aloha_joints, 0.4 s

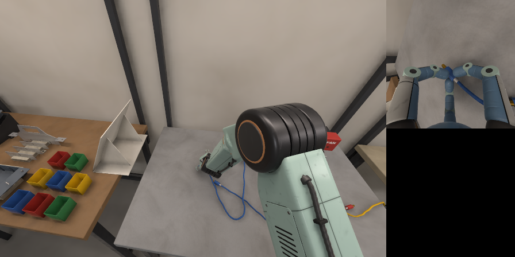R joints -25 41 111 -141 20 -26, 563 223 889, 63 10 -77, -76 -12 -64, 12, tips 0 -12 130, 14 6 132, -14 5 132. Torso joints 305. Base. Camera 53 222 1565, 75 11 -66, 14 -99 0
[-0.439, 0.711, 1.939, -2.465, 0.345, -0.456, 0.09, 0.000, -0.012, 0.130, 0.014, 0.006, 0.132, -0.014, 0.005, 0.132, 0.305, 0.000, 0.000, 0.000]

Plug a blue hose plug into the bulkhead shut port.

[-0.440, 0.703, 1.941, -2.450, 0.341, -0.470, 0.00, 0.000, -0.014, 0.131, 0.011, 0.006, 0.130, -0.010, 0.006, 0.130, 0.305, 0.000, 0.000, 0.000]
